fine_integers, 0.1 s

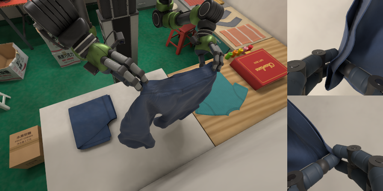R 590 -175 603, 85 51 -11, 18 -9 98, 0, tips 0 -3 144, 12 5 145, -12 5 145. L 566 148 489, 95 -31 -10, -21 -34 -92, 0, tips 0 6 146, 12 -4 147, -12 -6 148. Base. Camera 753 -257 865, -43 25 -87, 43 90 5
58977,-17514,60337,11366,16490,16214,0,0,-269,14368,1152,523,14477,-1151,484,14542,56603,14783,48866,-14630,13521,-16319,0,0,625,14581,1152,-363,14691,-1151,-646,14768,0,0,0

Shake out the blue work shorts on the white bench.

59117,-18171,58550,10957,16876,16057,0,0,2385,12512,1152,-1505,13354,-1152,-1599,13371,57672,15467,51531,-13546,14320,-15050,0,0,-2534,12473,1151,2134,13250,-1152,2106,13213,0,-6,-2
